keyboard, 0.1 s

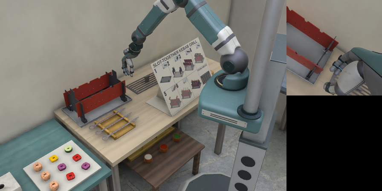R -100 873 1413, 8 95 -30, -58 29 76, 29, tips 15 25 124, 21 69 125, 5 69 125. Base. Camera 1042, -1 59 81, 100 2 0

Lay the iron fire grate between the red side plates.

> d14 f11 w19 q1 l1
